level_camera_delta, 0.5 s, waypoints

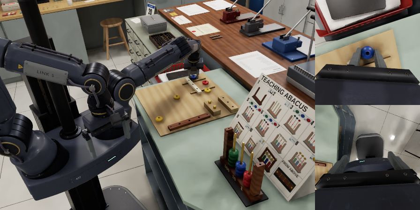R -191 573 644, 0 100 0, -77 0 -63, 110. L 143 848 1506, 1 97 24, 100 0 -7, 35. Base. Camera 1613, -5 57 82, 100 9 0

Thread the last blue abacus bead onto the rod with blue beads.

R500500500500500500500 L502482497500501499490 B500500500
